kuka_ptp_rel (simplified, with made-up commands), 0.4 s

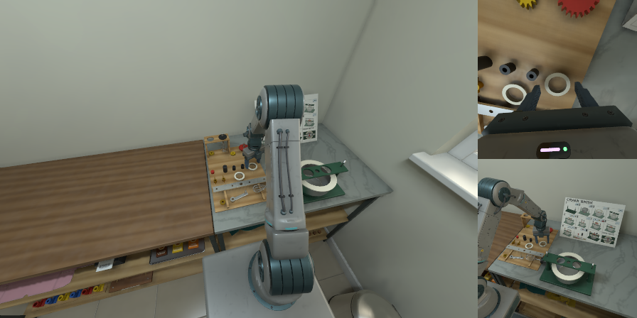R joints 11 38 0 103 0 40 -29, 565 -92 43, 0 0 -100, 33 -94 0, 69. Torso joints 534. Base. Head -14 46. Camera 1 130 696, 68 -17 -72, -25 -97 0

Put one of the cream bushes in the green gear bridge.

PTP_REL {A1 0.06, A2 1.23, A3 0.00, A4 0.30, A5 -0.02, A6 -1.54, A7 -0.04}
